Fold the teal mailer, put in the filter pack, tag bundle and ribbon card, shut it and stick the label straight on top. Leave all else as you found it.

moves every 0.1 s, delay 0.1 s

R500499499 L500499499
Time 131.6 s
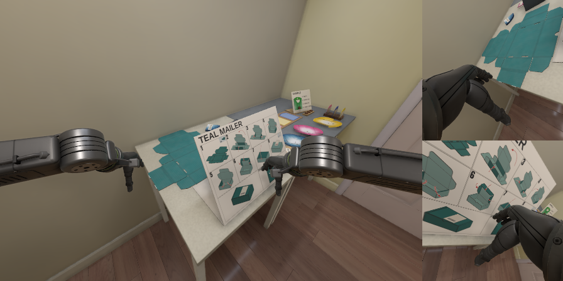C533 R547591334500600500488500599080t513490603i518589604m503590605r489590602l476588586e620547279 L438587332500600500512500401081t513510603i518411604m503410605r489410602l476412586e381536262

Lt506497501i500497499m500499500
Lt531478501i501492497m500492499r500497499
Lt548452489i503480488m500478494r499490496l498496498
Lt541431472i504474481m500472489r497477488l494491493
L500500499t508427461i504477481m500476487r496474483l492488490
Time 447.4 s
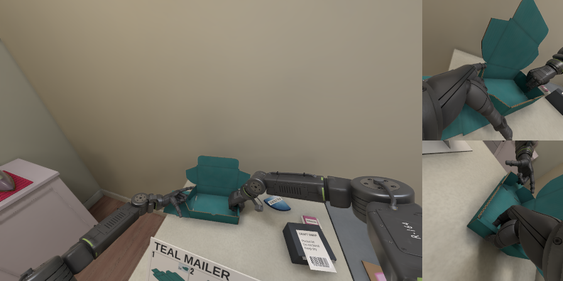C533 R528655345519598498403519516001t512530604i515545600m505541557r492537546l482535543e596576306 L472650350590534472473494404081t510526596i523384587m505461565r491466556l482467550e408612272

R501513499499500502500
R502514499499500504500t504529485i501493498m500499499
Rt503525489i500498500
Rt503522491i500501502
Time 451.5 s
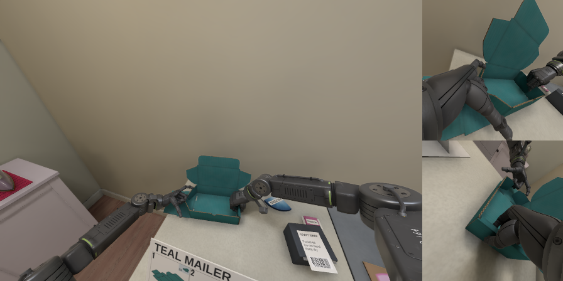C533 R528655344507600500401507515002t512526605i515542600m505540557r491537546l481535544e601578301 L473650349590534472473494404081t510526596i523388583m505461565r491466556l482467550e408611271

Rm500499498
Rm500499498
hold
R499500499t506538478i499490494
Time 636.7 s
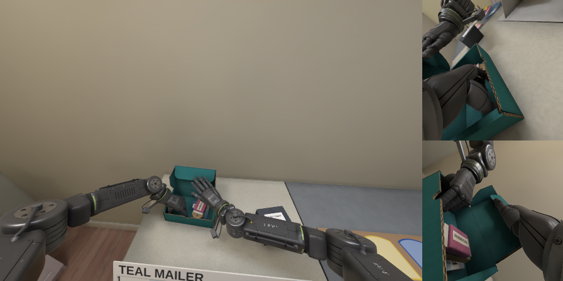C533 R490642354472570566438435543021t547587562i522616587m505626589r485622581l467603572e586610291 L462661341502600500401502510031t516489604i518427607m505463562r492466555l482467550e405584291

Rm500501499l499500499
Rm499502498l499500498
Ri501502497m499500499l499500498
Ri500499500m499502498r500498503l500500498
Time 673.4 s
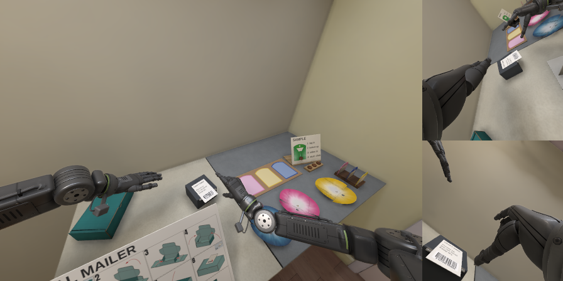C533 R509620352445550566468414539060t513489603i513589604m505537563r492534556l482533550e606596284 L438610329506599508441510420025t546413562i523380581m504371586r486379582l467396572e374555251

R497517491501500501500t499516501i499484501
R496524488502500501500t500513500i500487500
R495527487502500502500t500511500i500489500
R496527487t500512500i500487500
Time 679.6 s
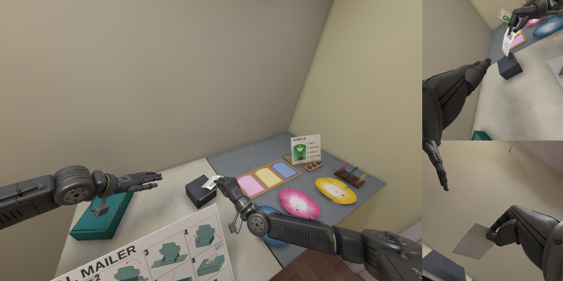C533 R504617351440538570476407529000t512536603i514542605m505538552r491536547l482535543e602601285 L438610329506599508441510420025t546413562i523380581m504371586r486379582l467396572e374555252

B505499525
B507499535
B508499545
B510500554
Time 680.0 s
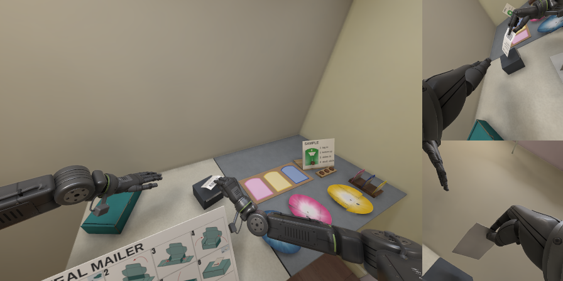C533 R504617352440538570476407529000t512536603i514542605m505538552r491536547l482535543e602601284 L438610330506599508441510420025t546413562i523380581m504371586r486379582l467396572e374555253

B512499562
B514499568
B515499574
B515500579
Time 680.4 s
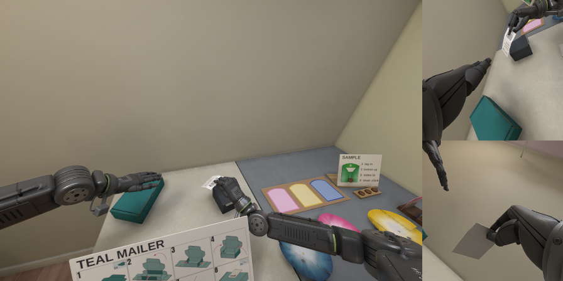C533 R504617352440538570476407529000t512536603i514542605m505538552r491536547l482535543e603601282 L438610330506599508441510420025t546413562i523380581m504371586r486379582l467396572e375555254

B516500583
B516499585
B516499586
B516499586
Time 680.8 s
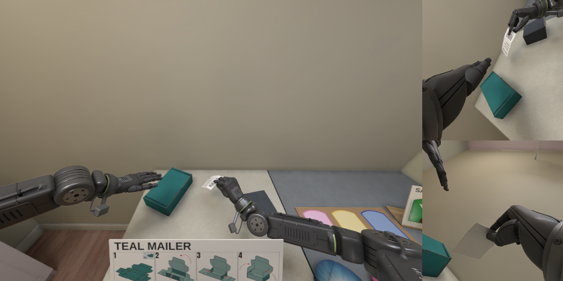C533 R504617351440538570476407529000t512536603i514542605m505538552r491536547l482535543e604601281 L438610329506599508441510420025t546413562i523380581m504371586r486379582l467396572e375555255

B516499584
B516499580
B515500575
Rt505517493i505477488 B514500570
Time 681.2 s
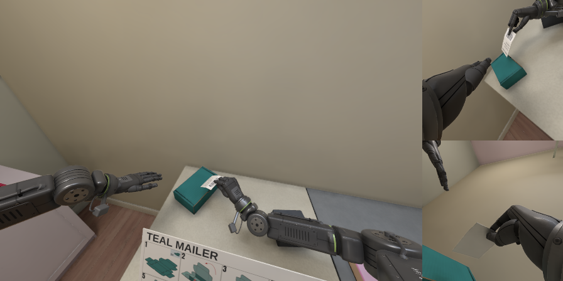C533 R504617351440538570476407529000t512536603i514542605m505538552r491536547l482535543e603601282 L438610329506599508441510420025t546413562i523380581m504371586r486379582l467396572e375555254

B512499563
B510499555
B509499546
B507500537
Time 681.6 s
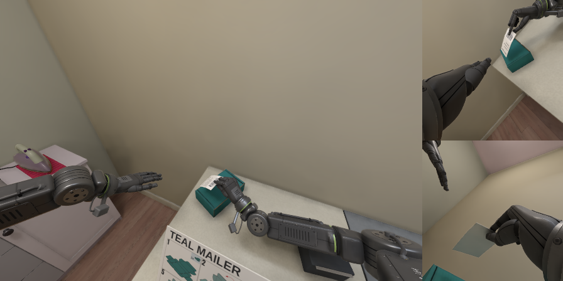C533 R504617351440538570476407529000t512535604i514542605m505538552r491536547l482535543e603601283 L438610329506599508441510420025t546413562i523380581m504371586r486379582l467396572e374555253

B505499526
B503500516
hold
hold
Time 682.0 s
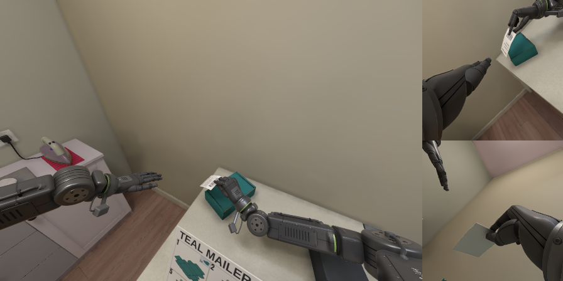C533 R504617351440538570476407529000t512535604i514542605m505538552r491536547l482535543e602601285 L438610329506599508441510420025t546413562i523380581m504371586r486379582l467396572e374555251

hold
hold
hold
R511503505498502502500 L518511505502502499500
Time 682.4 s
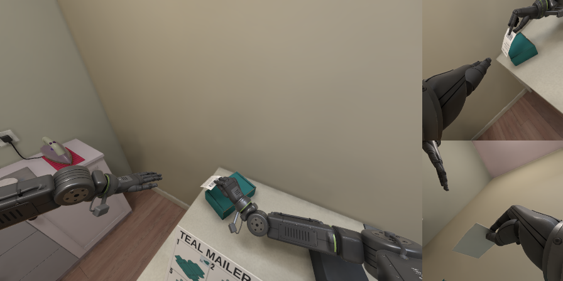C533 R504617351440538570476407529000t512535604i514542605m505538552r491536547l482535543e602601285 L438610329506599508441510420025t546413562i523380581m504371586r486379582l467396572e374555252

R522507511497504505500 L536522511503505497500
R532510515495505506500 L551531516504507496500
R534511517495505507500 L555532518505507495500
R534511517495506507500 L555532518505507495500
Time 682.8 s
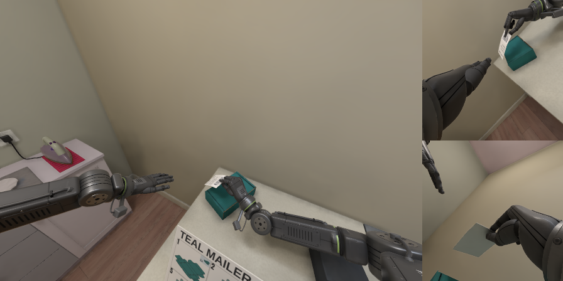C533 R511620355441538571482408533000t512535604i514542605m505538552r491536547l482535543e603600284 L449617334509599511437514423025t546413562i523380581m504371586r486379582l467396572e377557260

R533511516495506507500 L554533516506507495500
R532510515495506507500 L554533516506507495500
R531510515495505506500 L554533517506507495500
R522507511497504504500 L555533517505507495500
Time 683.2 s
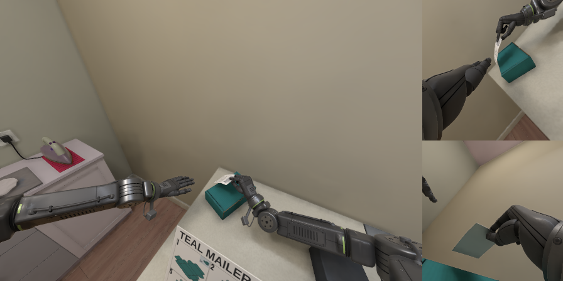C533 R522623361442537573492409540000t512535604i514542605m505538552r491536547l482535543e605599282 L467629340516598515432522430025t546413562i523380581m504371586r486379582l467396572e385565275

L552532517505507495500
L537522511e528524520
R500499499 L519511505
hold
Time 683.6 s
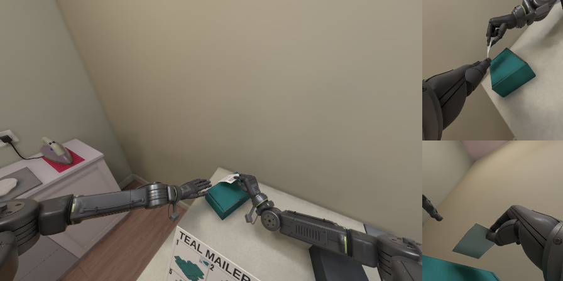C533 R526625364443537573495409542000t512535604i514542605m505538552r491536547l482535543e606599281 L483638346521596518429528436025t546413562i523380581m504371586r486379582l467396572e396577285

R499499498500500500500
hold
hold
hold
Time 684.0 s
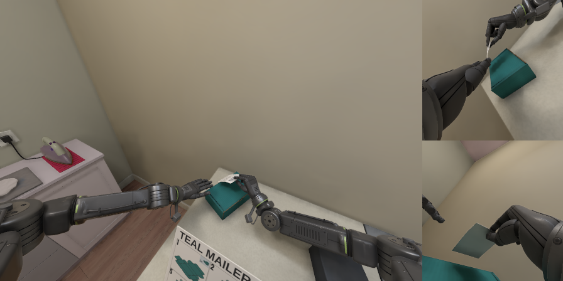C533 R526625364443537573495409542000t512535604i514542605m505538552r491536547l482535543e606599281 L484639346522596519429529436025t546413562i523380581m504371586r486379582l467396572e398578286

L499500500
R499499499
hold
hold
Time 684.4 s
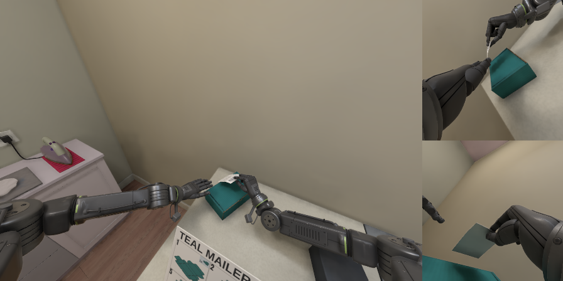C533 R526625364443537573495410542000t512535604i514542605m505538552r491536547l482535543e606599281 L484639346522596519429529436025t546413562i523380581m504371586r486379582l467396572e398578286

hold
R499508499 L503502500
R498516499 L506504502
R498520499t506518492e492507505 L509506503
R499517499 L510505503
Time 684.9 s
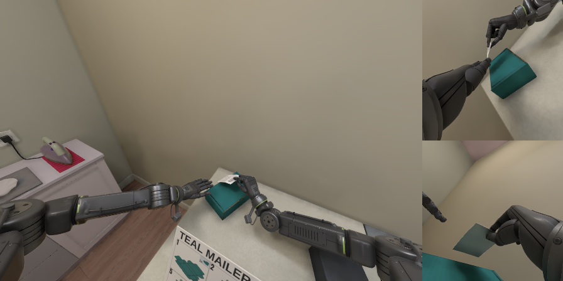C533 R525627364443537573495409542000t512535604i514542605m505538552r491536547l482535543e605600282 L484640347521596519429529436025t546413562i523380581m504371586r486379582l467396572e398579287

R502514496 L511505503
R504514492 L510505503501500500500
R506515490 L511506503
R507516489 L510506503
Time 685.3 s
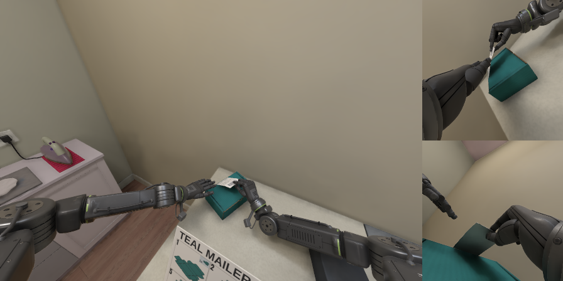C533 R526633363443537573495409542000t513535604i514542605m505538552r491536547l482535543e603601282 L488641348521596519429529436025t546413562i523380581m504371586r486379582l467396572e402581289

R506515490 L510506503
R505515491 L510505503
R504515493 L510506503
R503514494 L510505503
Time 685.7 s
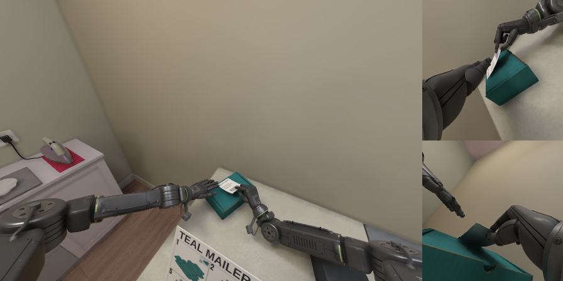C533 R528639360443537573495410542000t513535604i514542605m505538552r491536547l482535543e603603280 L491644350521596520429529436025t546413562i523380581m504371586r486379582l467396572e405583290

R502509496 L507504502
hold
hold
hold
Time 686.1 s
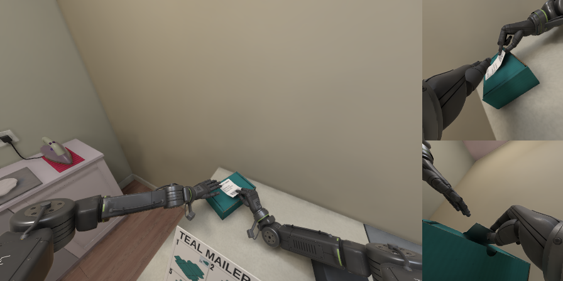C533 R529642359443537573495409542000t513535604i514542605m505538552r491536547l482535543e603604280 L494645351521596519429529436025t546413562i523380581m504371586r486379582l467396572e407585291

hold
hold
L512504508500499500500
L525508518500498499500
L534514525500497499500
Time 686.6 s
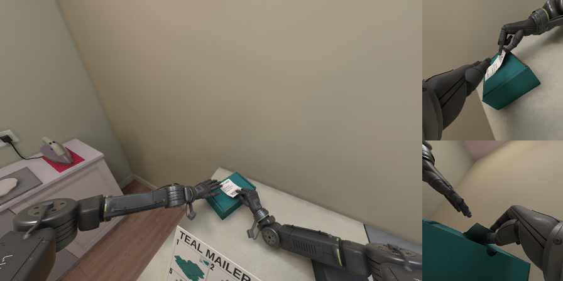C533 R529642359443537573495409542000t513535604i514542605m505538552r491536547l482535543e603604280 L497647354521596520429529436025t546413562i523380581m504371586r486379582l467396572e412586294

L535517525
L526520519501498500500
L516521512
L507521505
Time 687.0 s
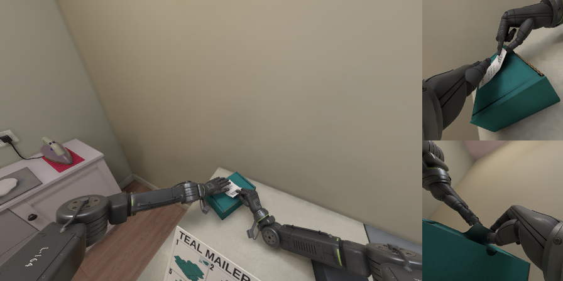C533 R529642358443537573495410542000t513535604i514542605m505538552r491536547l482535543e602604280 L506652361521596520431529434025t546413562i523380581m504371586r486379582l467396572e422589297

L502519501
L500513499
Lm500503503
Lt502501501m500503503
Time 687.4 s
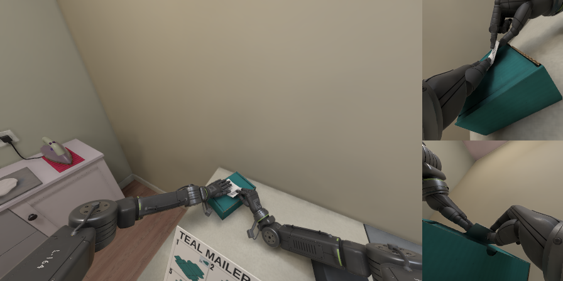C533 R529643359443537573495410542000t513535604i514542605m505538552r491536547l482535543e603604280 L508658362522595521431530434026t546412562i523379580m504369584r486378580l467396572e427593297

Lm500502502r499501501
Lr499501502
Rt504514495i503483492 Lt500501501m499503503
Rt501505499i501494498 Lt500501502i499501502r499501502
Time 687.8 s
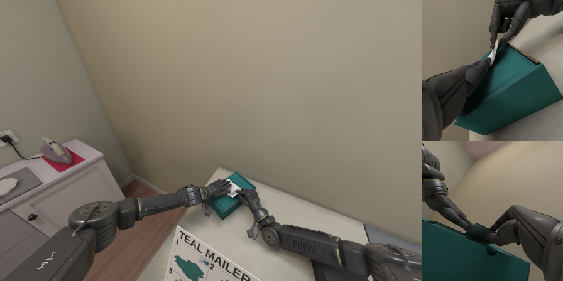C533 R529643359443537573495410542000t513535604i514542605m505538552r491536547l482535543e602604280 L508658362522595521431531434026t547412562i523379580m504369583r485377580l467396572e427594296

Rt500499500i500501500 Lr499502502
Lt499500502r500502503
Rt500499499i499502500 Lt500501501i500503503
Rt500499499i499504500 Li500504504
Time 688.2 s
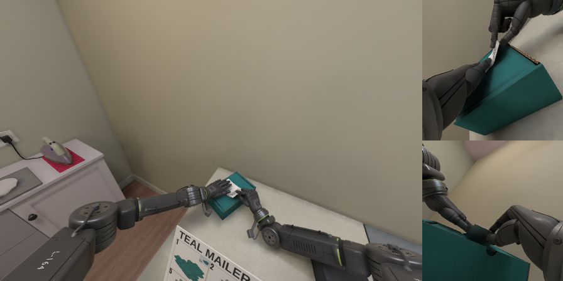C533 R529642359443537573495410542000t512531605i514541605m505538552r491536547l482535543e602604280 L508658362522595522431531434026t546413563i522379581m504370583r485377580l467396572e427594297

Rt501496499i499511500m500500502r500499501l500500501 Lt501501500i500503503m499503504r500504504
Rt501494500i498517501m500499505r500499504l501498502 Lt500499500i500501501r500504505
Rt501493500i499509499m500498506r500499503l500499504 Lt498499500m499504504r500503503
Rt501494501m500500503r500499506l500499503 Lm499505505r500503502
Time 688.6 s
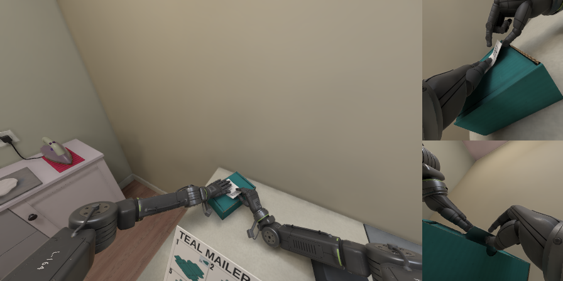C533 R529642359443537573495409542006t512526604i513553606m505537556r491535550l482533544e602604280 L508658362522595522431531434026t547413563i522379581m504370584r485377581l467396572e427594296

Rt502496500i500499500m500500502 Lt500500499r500505505
Rm500500502l500500503 Lr499502501
Rm500500502r500500502
Rt503500501i500499500m500500502 Lt501500500
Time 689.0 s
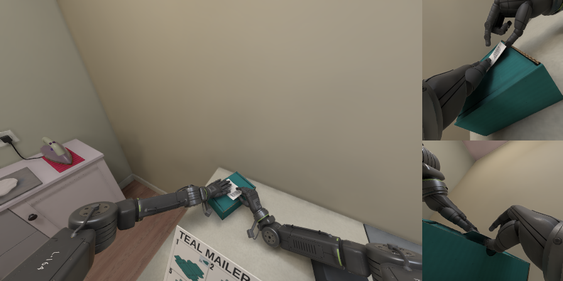C533 R529642359443537573495409542010t512522604i513554605m505536559r491534554l481533548e602604280 L508658362522595522431531435025t546413562i522379581m504371584r485378582l467396572e427594296

Rm500500502l501500501 Li501502502r500502500
Rt503501501m500500502l501500501 Lm499504505
Lr500504502
R499499499499500499500t502501500 Lm499505506r500501500
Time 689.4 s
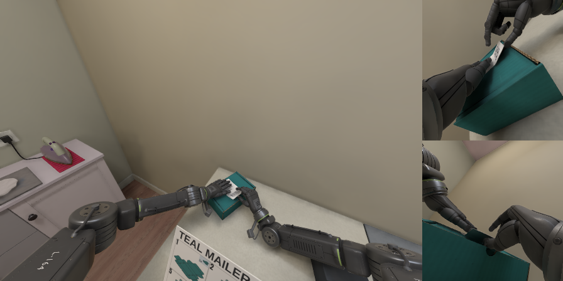C533 R529642359443537573495409542009t513523605i513553605m505536562r491534556l482533550e602604280 L508658362522595522431531434026t547413562i523379581m504370584r485379580l467396572e427594296

R498499501495500496500 Lm500506507r500502502
R498498502490500492500t502501500m500500501 Lr500499498
R497497503486500490500t501501500 Lr500502503
R497497502484500488500t499502500 Lm499506507
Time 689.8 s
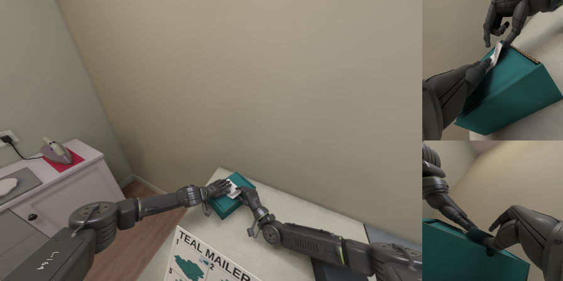C533 R529643359445545571490413548008t514524605i513553605m505536562r491534556l482533550e604603280 L508658362522595522431531434026t547413562i523379581m504370584r485378579l467396572e427594296

R497497502484500488500 Lr500501502
R497497502485499489500 Lm499507507r500502502
R499498499490499492500 Lr500503503
R501498495
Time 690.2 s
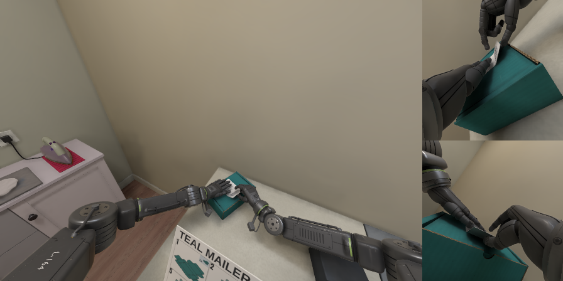C533 R528643360453564560479425563006t513526605i513553605m505536563r491534556l482533550e607598280 L508658362522595522431531434025t547413562i523380581m504370585r485379581l467396572e427594296

R504499493 Li500501502r500502503
R505499492
Lm499507507r501502504
Li499502502
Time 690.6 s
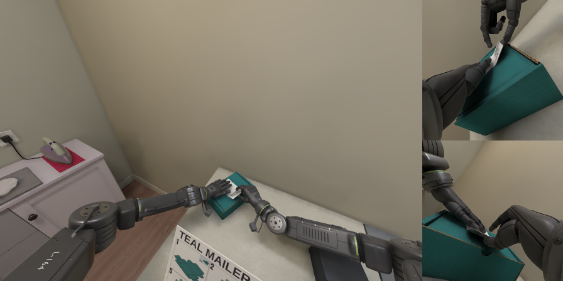C533 R530642358454567559477427565006t513526605i513553605m505536563r491534556l482533550e609596279 L508658362522595522431531434025t547413562i523379582m504371585r485378581l467396572e427594296

Lr501502502
Li499503503m499507507r500501501
Li500501501
Li500501500m499507508r500502502
R501499497
